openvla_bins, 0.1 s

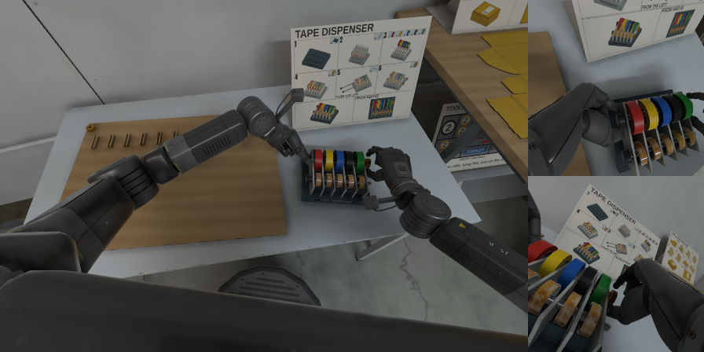R 297 -38 660, -10 -8 99, 5 -100 -7, 18, tips 15 24 124, 15 70 126, 6 44 71, -10 41 64, -22 40 58. L 123 -53 676, 64 70 31, -6 45 -89, 14, tips 15 -26 125, 15 -68 126, 7 -42 72, -10 -39 64, -22 -39 58. Base. Head 7 58. Camera 621, -1 -50 -87

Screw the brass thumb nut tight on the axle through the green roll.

128 129 128 138 130 128 46 128 128 128 128 128 128 128 128 129 128 128 128 128 128 128 128 128 128 116 127 128 38 128 128 128 128 128 128 127 127 129 128 128 128 128 128 128 128 128 128 128 128
